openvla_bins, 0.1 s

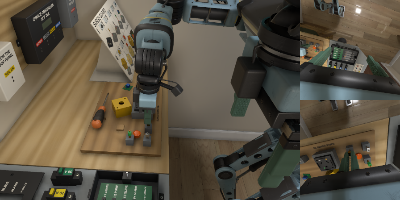R -7 61 740, -3 78 62, -5 62 -78, 7. L 137 51 307, -2 79 62, -1 62 -79, 110. Base. Camera 578, 2 -79 -62

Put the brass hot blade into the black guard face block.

128 122 123 128 128 128 0 128 128 128 128 128 128 255 128 128 128
